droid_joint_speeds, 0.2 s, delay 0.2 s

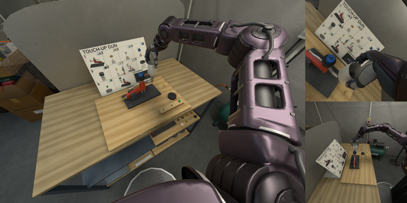R joints 115 42 -114 82 96 -53 22, 614 -181 1083, -1 -1 -100, 95 31 -1, 54, tips 12 6 105, 20 72 105, 5 72 105, -8 33 55, -18 33 50. Torso joints 663. Base. Camera 124 -26 1380, 61 -20 -77, -31 -95 0

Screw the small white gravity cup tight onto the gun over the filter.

[-0.17, -0.09, 0.27, -0.36, 0.34, -0.35, -0.94, 0.44, -0.001, 0.019, 0.000, 0.000, -0.015, 0.000, 0.000, -0.015, 0.000, 0.000, 0.000, 0.000, 0.000, 0.000, 0.000, -0.001, 0.000, 0.000, 0.00]
